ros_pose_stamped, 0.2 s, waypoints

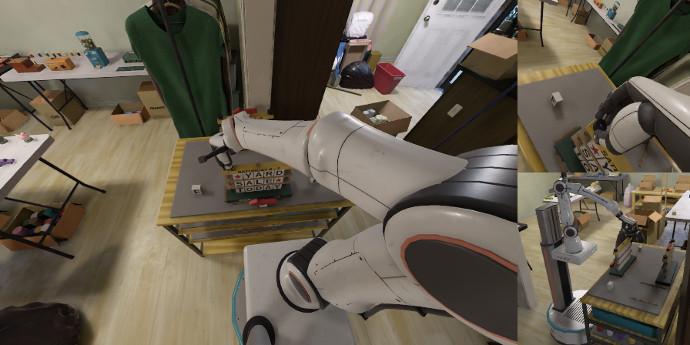R 476 236 252, 0 0 -100, 90 44 0, 20, tips 20 46 176, 33 87 178, 8 86 178, -14 60 80, -31 59 72. Base. Head -6 53. Camera 15 149 798, 60 -7 -80, -11 -99 0
pose: {position: {x: 0.4762, y: 0.2360, z: 0.2515}, orientation: {x: -0.530, y: -0.848, z: -0.001, w: 0.001}}
gripper: {position: 0.0197}
thumb: {thumb_x: 0.0201, thumb_y: 0.0458, thumb_z: 0.1761}
index: {index_x: 0.0335, index_y: 0.0873, index_z: 0.1780}
middle: {middle_x: 0.0080, middle_y: 0.0862, middle_z: 0.1779}
ring: {ring_x: -0.0140, ring_y: 0.0601, ring_z: 0.0797}
little: {little_x: -0.0311, little_y: 0.0591, little_z: 0.0724}
base: {forward: 0.0000, left: 0.0000, turn_left: 0.000}
head: {pan: -0.107, tilt: 0.924}

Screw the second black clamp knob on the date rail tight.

pose: {position: {x: 0.4755, y: 0.2365, z: 0.2517}, orientation: {x: -0.647, y: -0.763, z: 0.005, w: -0.001}}
gripper: {position: 0.0058}
thumb: {thumb_x: 0.0256, thumb_y: 0.0762, thumb_z: 0.1652}
index: {index_x: 0.0317, index_y: 0.0725, index_z: 0.1729}
middle: {middle_x: 0.0075, middle_y: 0.0712, middle_z: 0.1718}
ring: {ring_x: -0.0142, ring_y: 0.0605, ring_z: 0.0796}
little: {little_x: -0.0303, little_y: 0.0593, little_z: 0.0730}
base: {forward: -0.0002, left: -0.0004, turn_left: 0.000}
